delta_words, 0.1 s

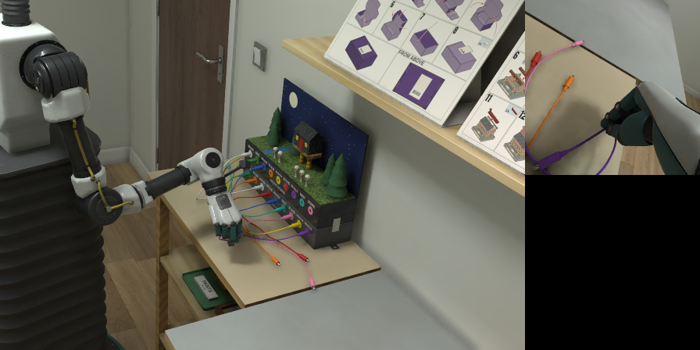R 2 1010 1500, 13 99 6, 43 0 -90, 0, tips 12 45 124, 23 48 125, 3 51 125, -10 40 58, -21 41 53. Base. Camera 1067, 4 47 88, 100 -8 0

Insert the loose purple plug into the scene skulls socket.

R left 16 down 23 near 10 ccw 1t506521491i497490496m502490494r499501499l500500499 B500500500
